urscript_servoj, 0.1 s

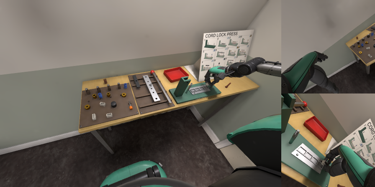R joints 54 104 -69 101 79 -29 6, 434 -580 68, 0 -21 -98, 100 -1 1, 8, tips 16 35 124, 23 58 125, 6 57 125, -10 42 56, -22 41 51. L joints 94 101 -41 129 101 -91 32, 351 349 370, 0 0 -100, -100 0 0, 96, tips 15 12 123, 21 -106 124, 4 -106 125, -13 -107 122, -28 -104 102. Torso joints 221. Base. Head -18 42. Camera 144 -26 480, 60 -23 -77, -31 -95 5
servoj([0.9438, 1.8217, -1.2019, 1.7666, 1.3759, -0.5062, 0.1111]) # right
rq_move(235) # right
set_thumb([0.016, 0.035, 0.124]) # right
set_index([0.023, 0.058, 0.125]) # right
set_middle([0.006, 0.057, 0.125]) # right
set_ring([-0.010, 0.042, 0.056]) # right
set_little([-0.022, 0.041, 0.051]) # right
servoj([1.6413, 1.7578, -0.7151, 2.2509, 1.7563, -1.5966, 0.5527]) # left
rq_move(0) # left
set_thumb([0.015, 0.012, 0.123]) # left
set_index([0.021, -0.106, 0.124]) # left
set_middle([0.004, -0.106, 0.125]) # left
set_ring([-0.013, -0.107, 0.122]) # left
set_little([-0.028, -0.104, 0.102]) # left
set_torso([0.221])
set_base([0.000, 0.000, 0.0000])
set_head([-0.3149, 0.7340])

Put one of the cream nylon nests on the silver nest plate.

servoj([0.9293, 1.8054, -1.2184, 1.7545, 1.3261, -0.4822, 0.1639]) # right
rq_move(255) # right
set_thumb([0.016, 0.046, 0.121]) # right
set_index([0.023, 0.053, 0.123]) # right
set_middle([0.006, 0.052, 0.123]) # right
set_ring([-0.011, 0.043, 0.056]) # right
set_little([-0.021, 0.041, 0.051]) # right
set_base([0.000, 0.000, 0.0001])
